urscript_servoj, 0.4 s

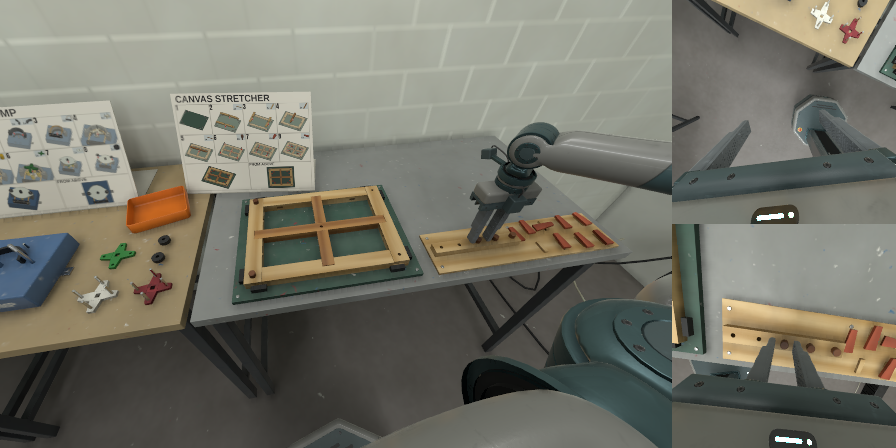R joints 71 95 -81 118 87 -80 38, 386 -567 42, 0 1 -100, -26 -97 -1, 33. L joints 119 82 -80 130 -60 115 -109, 340 432 302, 0 0 -100, 28 -96 0, 128. Torso joints 696. Base. Head -25 46. Camera 126 -34 564, 63 -29 -72, -42 -91 0
servoj([1.2358, 1.6594, -1.4115, 2.0552, 1.5216, -1.4010, 0.6628]) # right
rq_move(190) # right
servoj([2.0782, 1.4388, -1.4045, 2.2692, -1.0474, 2.0157, -1.8999]) # left
rq_move(0) # left
set_torso([0.696])
set_base([0.000, 0.000, 0.0000])
set_head([-0.4353, 0.8012])

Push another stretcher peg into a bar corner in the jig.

servoj([1.2250, 1.6573, -1.4203, 2.0545, 1.5116, -1.3832, 0.6653]) # right
set_base([0.000, 0.000, 0.0004])
